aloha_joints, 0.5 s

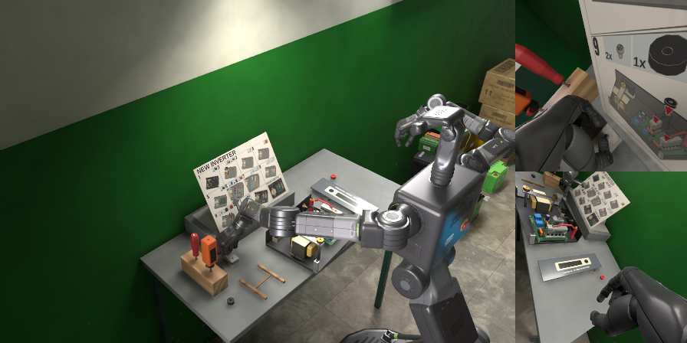R joints 125 98 -109 108 108 -74 -29, 352 -438 273, 0 0 -100, 76 64 0, 7, tips 15 31 124, 15 62 125, 6 43 74, -10 40 66, -21 39 60. L joints 84 33 -118 58 64 -70 112, 592 390 25, 0 0 -100, -31 -95 0, 9, tips 18 -30 106, 18 -64 108, 7 -44 74, -10 -40 66, -21 -39 59. Torso joints 365. Base. Camera -477 1252 1375, 59 -57 -57, -70 -71 -1
[1.468, 0.570, -2.065, 1.017, 1.112, -1.220, 1.962, 0.10, 0.018, -0.030, 0.106, 0.018, -0.064, 0.108, 0.007, -0.044, 0.074, -0.010, -0.040, 0.066, -0.021, -0.039, 0.059, 2.174, 1.714, -1.894, 1.888, 1.887, -1.287, -0.513, 0.07, 0.015, 0.031, 0.124, 0.015, 0.062, 0.125, 0.006, 0.043, 0.074, -0.010, 0.040, 0.066, -0.021, 0.039, 0.060, 0.365, 0.000, 0.000, 0.000]

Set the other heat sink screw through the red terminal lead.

[1.442, 0.557, -2.061, 0.989, 1.105, -1.205, 1.969, 0.10, 0.018, -0.029, 0.106, 0.018, -0.065, 0.108, 0.007, -0.044, 0.074, -0.010, -0.040, 0.066, -0.021, -0.039, 0.059, 2.174, 1.714, -1.894, 1.888, 1.887, -1.287, -0.513, 0.07, 0.015, 0.031, 0.124, 0.015, 0.063, 0.125, 0.006, 0.044, 0.074, -0.010, 0.041, 0.065, -0.021, 0.039, 0.060, 0.365, 0.000, 0.000, 0.000]
